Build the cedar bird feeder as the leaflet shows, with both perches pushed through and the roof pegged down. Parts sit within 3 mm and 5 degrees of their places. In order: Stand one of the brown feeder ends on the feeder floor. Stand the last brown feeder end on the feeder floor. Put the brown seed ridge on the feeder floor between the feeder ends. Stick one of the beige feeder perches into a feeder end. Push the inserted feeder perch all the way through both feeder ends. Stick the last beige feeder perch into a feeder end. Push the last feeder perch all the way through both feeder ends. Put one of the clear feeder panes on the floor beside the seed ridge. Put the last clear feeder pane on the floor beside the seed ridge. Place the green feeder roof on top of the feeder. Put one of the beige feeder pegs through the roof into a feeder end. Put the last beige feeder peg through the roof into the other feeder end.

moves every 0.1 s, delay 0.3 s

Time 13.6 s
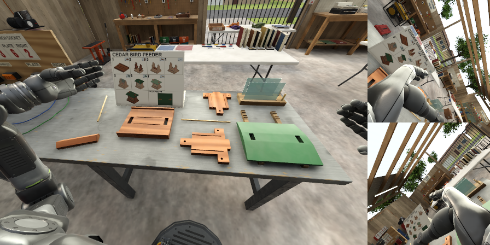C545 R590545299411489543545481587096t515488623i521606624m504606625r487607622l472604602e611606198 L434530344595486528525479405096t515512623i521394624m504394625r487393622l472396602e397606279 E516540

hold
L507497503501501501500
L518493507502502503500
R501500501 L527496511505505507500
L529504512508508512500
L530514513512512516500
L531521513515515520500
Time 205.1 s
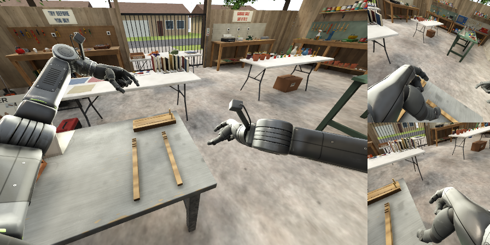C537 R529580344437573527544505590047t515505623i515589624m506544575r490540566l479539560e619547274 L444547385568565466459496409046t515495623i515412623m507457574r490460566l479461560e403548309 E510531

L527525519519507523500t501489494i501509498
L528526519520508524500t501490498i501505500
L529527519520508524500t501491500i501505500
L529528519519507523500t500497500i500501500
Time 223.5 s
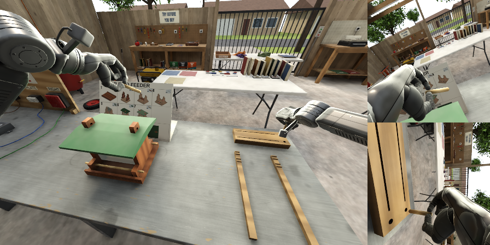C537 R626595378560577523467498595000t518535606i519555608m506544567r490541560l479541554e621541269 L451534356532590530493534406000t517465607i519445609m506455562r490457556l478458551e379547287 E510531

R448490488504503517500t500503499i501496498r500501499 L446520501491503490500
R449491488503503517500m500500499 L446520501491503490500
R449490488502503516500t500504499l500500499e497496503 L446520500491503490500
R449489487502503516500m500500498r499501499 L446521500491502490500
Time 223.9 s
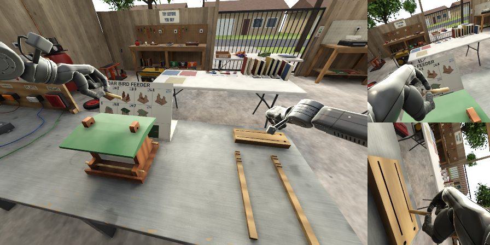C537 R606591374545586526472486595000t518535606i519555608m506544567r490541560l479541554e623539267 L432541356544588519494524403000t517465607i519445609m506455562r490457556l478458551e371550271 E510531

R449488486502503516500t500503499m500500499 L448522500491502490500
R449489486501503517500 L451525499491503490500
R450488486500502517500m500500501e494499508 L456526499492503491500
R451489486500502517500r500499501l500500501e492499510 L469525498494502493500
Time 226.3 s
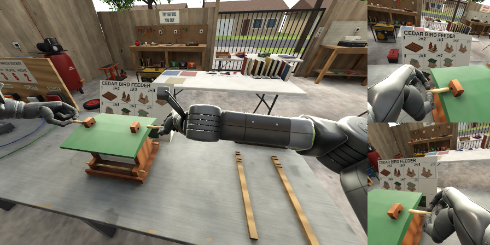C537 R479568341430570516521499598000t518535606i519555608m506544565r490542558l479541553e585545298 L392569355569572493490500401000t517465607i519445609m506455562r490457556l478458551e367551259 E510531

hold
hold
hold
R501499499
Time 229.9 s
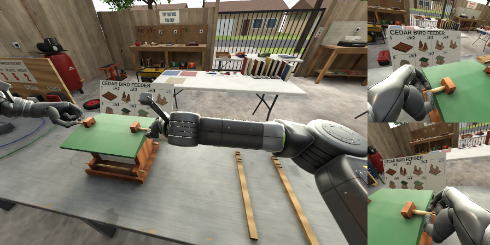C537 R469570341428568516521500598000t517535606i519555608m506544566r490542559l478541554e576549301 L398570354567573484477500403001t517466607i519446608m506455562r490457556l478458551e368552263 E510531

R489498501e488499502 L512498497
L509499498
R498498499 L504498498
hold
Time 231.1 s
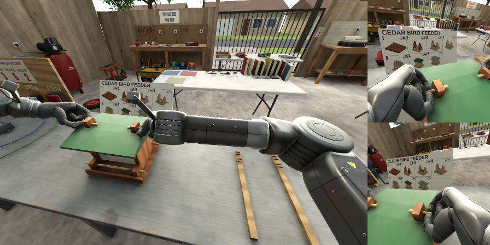C537 R461570343428568516521500598000t518535607i519555608m506544566r490542559l478541554e569548302 L405570353567573484477500403001t517466607i519446608m506455562r490457556l478458551e368551261 E510531

Rt500497500m500499505 Lt500502500m500500507r500502506l500501503
Ri499505500m500500506r500500503 Lm500500506r500501504l501502506
Rm500499505l500500502 Lm500500506r500503504l500500503
Rm500500502r500500502 Lm500501505r500502503l500500503
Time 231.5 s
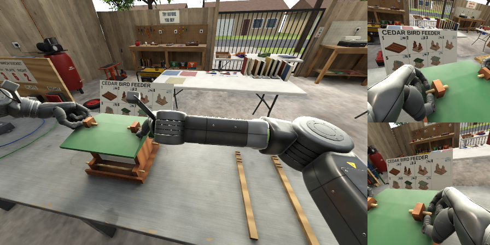C537 R461570343428568516521500598006t518531607i518559608m506544567r490542560l478541554e569548302 L405570353567573484477500403007t517470607i518440608m506456564r490458557l478459552e368551261 E510531

Rm500500502r500500502 Lr500501503l500500502
Rl500500501 Lr500500502l501501502
Lr500500502l501500501
Rr500499501 Lr500499502l501500501
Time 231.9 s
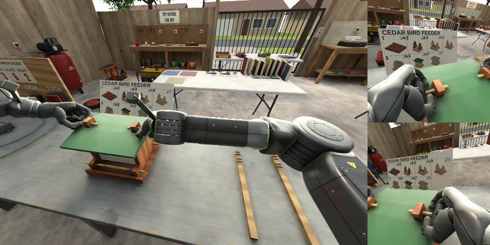C537 R461570343428568516521500598009t518529606i518564608m506543573r490542563l478541557e569548302 L405570353567573484477500403010t517471607i518436608m506456573r490461562l478460557e368551261 E510531

R502498499t500497500i500503500l501499501 L500498499t500502499i500498499
R507492498t499492501i499508499r500499501 L495492500t500508500i499492499
R513485496t498488501i498513499r500499501 L489485501t498512501i498487499
R520481494t497489502l500499501 L482480501t497511502i498488500
R524480491500499500500t498493500i499507500 L477479499t498507500
R527479485e524487493 L472479494
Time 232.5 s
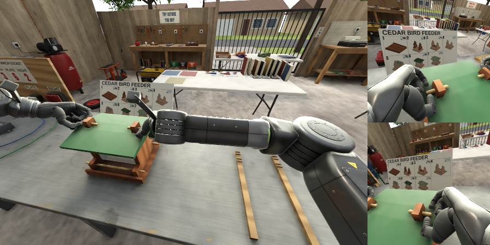C537 R462570343428568516521500598012t518528606i518566608m506544574r490541565l478540558e570547302 L405569353567573484477500403011t517472606i518435608m506457574r490460566l479461559e368552261 E510531

R527479480t501499499l501500500e524487492 L470479490t501501499
R528479476e526486490 L468479486
R527480476 L468479486
R526481477 L470481487
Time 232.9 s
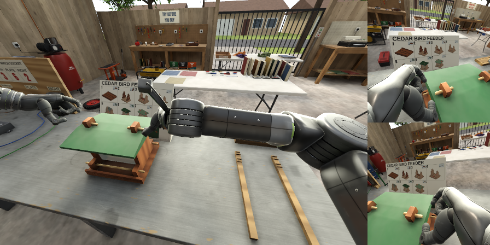C537 R471562339428567515521500598030t515516608i516578607m506544574r490540566l478539559e579543299 L395561353567573484477500403030t515484607i516422607m506457574r490460566l479461560e369552265 E510531

R522484480 L474483489
R514490487 L485489492
R506496495
R502499499500500500500 L500499499
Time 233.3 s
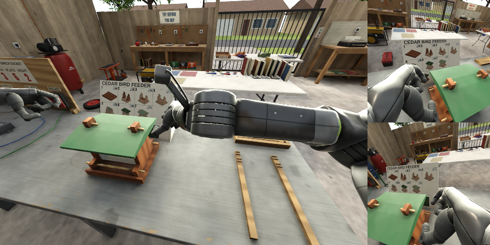C537 R482554330428567516521500598030t516516607i516578607m506544574r490540566l479539559e589539295 L381553348567573485477501403030t516484607i516422607m506457574r490460566l479461560e370551268 E510531

hold
hold
hold
hold
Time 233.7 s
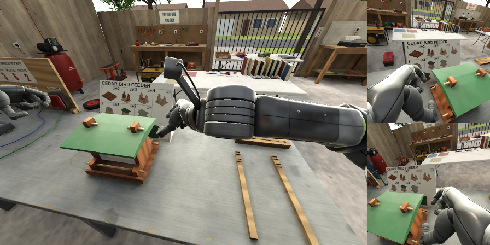C537 R485551327428568515521500598030t516516607i516578607m506544574r490540566l479539559e592538294 L377551346567573484477500403030t516484607i516422607m506457574r490460566l479461560e370551269 E510531

hold
hold
hold
hold
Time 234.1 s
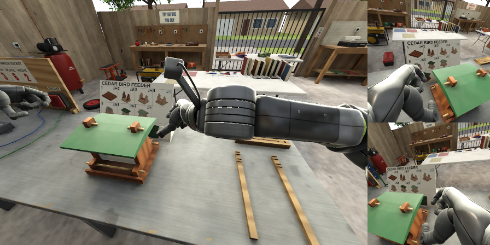C537 R485551327428567515521500598030t516516607i516578607m506544574r490540566l479539559e592538294 L377551346567573484477500403030t516484607i516422607m506457574r490460566l479461560e370551269 E510531

hold
hold
hold
hold
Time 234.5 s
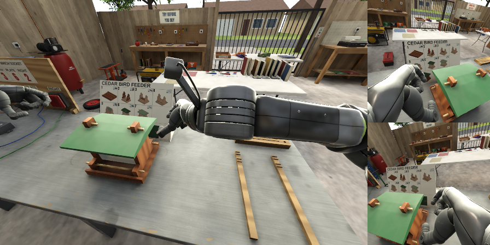C537 R486552327428567515521500598030t516516607i516578607m506544574r490540566l479539559e592538294 L377551346567573484477500403030t516484607i516422607m506457574r490460566l479461560e370551269 E510531

done
